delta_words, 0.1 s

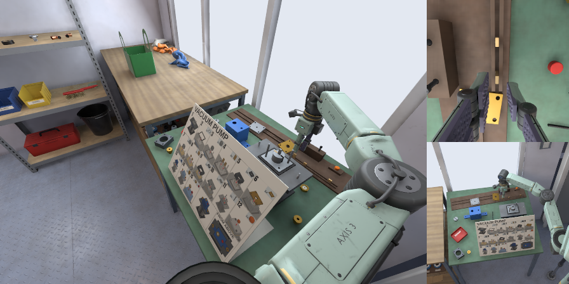R 355 508 533, -1 100 -1, -81 -1 -59, 22. Base. Head 0 42. Camera 585, 0 67 74, 100 0 0

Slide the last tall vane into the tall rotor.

R down 1 tipaway 0
